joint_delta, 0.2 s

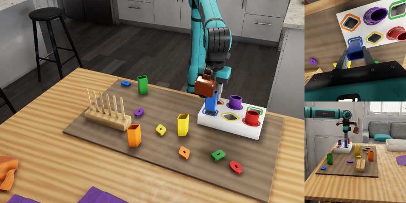R joints -36 -11 105 0 86 24, 447 284 1015, 0 0 -100, -21 98 0, 41. Camera 1287 686 1652, -62 -52 -59, -62 78 -4

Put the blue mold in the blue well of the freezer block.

R501503508502496504490
